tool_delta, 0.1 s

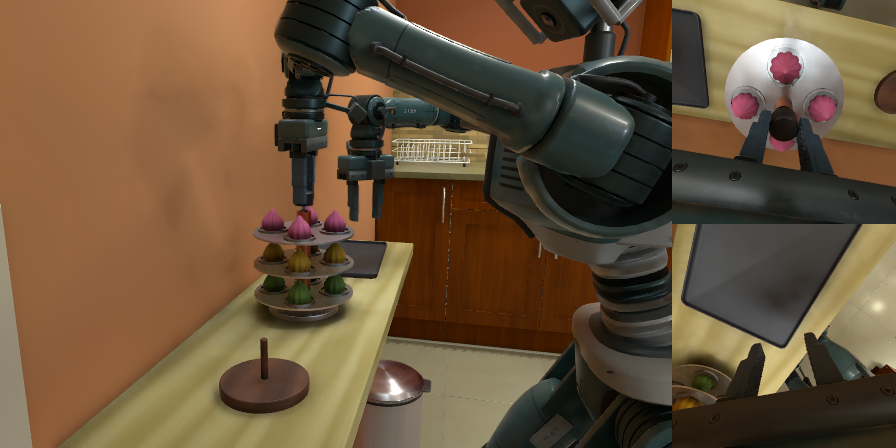R 63 207 1054, 1 100 -1, 86 0 52, 46. L -52 133 837, -1 100 1, -26 1 -96, 30. Base. Camera 1188, 0 21 98, 100 -1 0

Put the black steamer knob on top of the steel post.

R500500500 L500500504500500500494 B500500500
